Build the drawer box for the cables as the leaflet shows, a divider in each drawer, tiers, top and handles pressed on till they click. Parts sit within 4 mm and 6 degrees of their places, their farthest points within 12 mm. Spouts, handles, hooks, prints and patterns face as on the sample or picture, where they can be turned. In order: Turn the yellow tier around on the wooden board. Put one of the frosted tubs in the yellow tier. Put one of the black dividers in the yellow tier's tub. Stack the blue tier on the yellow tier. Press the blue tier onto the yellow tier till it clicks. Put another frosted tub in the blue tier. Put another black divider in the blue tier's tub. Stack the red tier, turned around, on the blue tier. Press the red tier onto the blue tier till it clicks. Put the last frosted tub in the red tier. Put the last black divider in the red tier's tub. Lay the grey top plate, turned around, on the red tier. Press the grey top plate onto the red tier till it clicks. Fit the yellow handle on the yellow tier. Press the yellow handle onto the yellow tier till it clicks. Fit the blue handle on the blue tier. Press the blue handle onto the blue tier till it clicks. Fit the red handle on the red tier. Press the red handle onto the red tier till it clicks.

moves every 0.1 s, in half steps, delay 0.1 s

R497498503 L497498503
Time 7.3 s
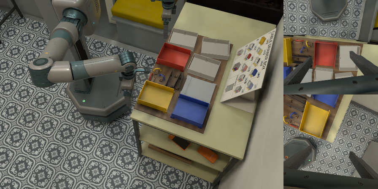C560 R475798420500600500484500401128e391721404 L524801530500600500516500599128e519749614

B502497497
B506489489
B511477478
B517465468
B522454459
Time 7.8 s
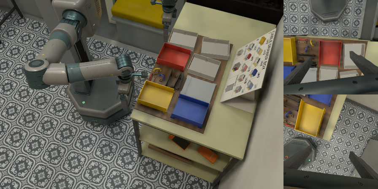C560 R470797411500600499480499402128e388721399 L524801519500600499520501598128e522749605

B525447452
B526442447
B527441445
B527441445
B526444447
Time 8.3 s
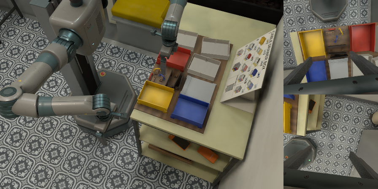C560 R448798366500600500462500407128e366721371 L521802462500600500538500593128e534749551

L500498506 B524449452
B520457459
B516466468
B511477479
B505489490
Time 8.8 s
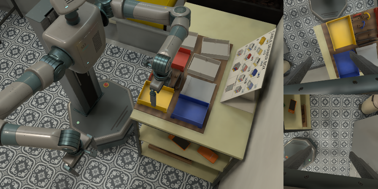C560 R423798333500600501449501414128e341721351 L510802418500600501551499586128e537749501

R502494507
hold
hold
hold
hold
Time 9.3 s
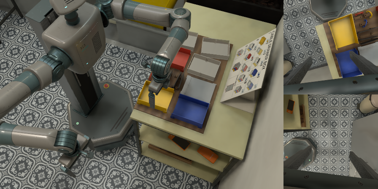C560 R422797333500600500448500415128e339721349 L509801416500600500552500585128e536749495

hold
hold
hold
hold
hold
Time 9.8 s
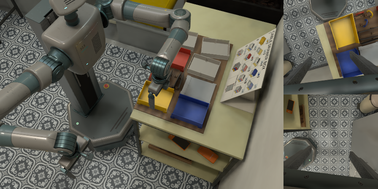C560 R422798332500600500448500415128e339721348 L509801416500600500552500585128e536749495

hold
L495506506500498500493
L491518513500498500473
L480540525500494500500
L471560533500492500473
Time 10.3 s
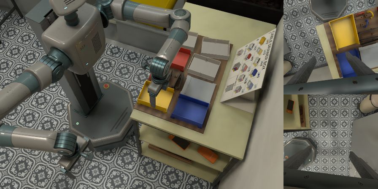C560 R422798332500600500448500415128e339721348 L508804417500600500551500586101e537751496

L460580542500488500500
L453594547500488500474
L449604551500486500500
L448604553500486500480
L451596550499486502500
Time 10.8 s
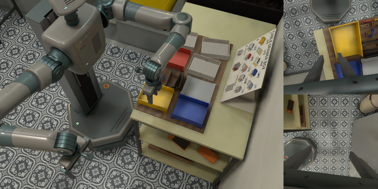C560 R422798332500600500448500415128e339721348 L499823426501600500543499590027e540762500

L456584544499488502493
L467564535
L476544524500494500500
L487524515
hold
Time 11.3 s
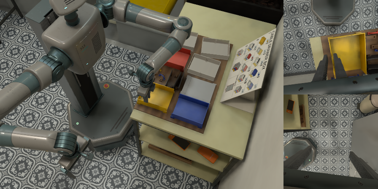C560 R422798332500600500448500415128e339721348 L493836432500600500538500593020e540770502

hold
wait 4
L499496504
hold
hold
L500498503
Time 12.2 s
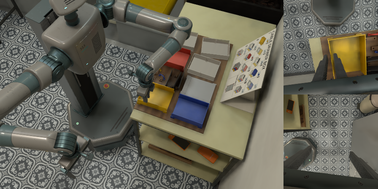C560 R422798332500600500448500415128e339721348 L492837433500600500537500593020e541771502

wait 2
L500508503
L502520501
L502534501
L502544501
L500548500
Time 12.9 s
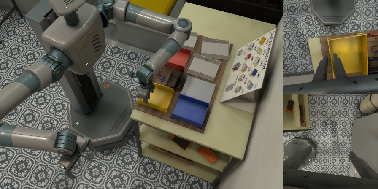C560 R422798332500600500448500415128e339721348 L493840432500600500537500593020e540773503

L499548502
L499540502
L499532504
L499520504
L500510503
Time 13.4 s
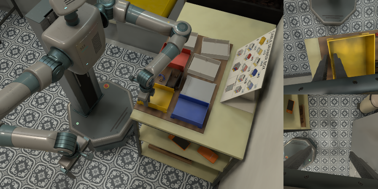C560 R422798332500600500448500415128e339721348 L493849432500600500537500593020e540779503

hold
L499498502500500500480
L499498502
hold
hold
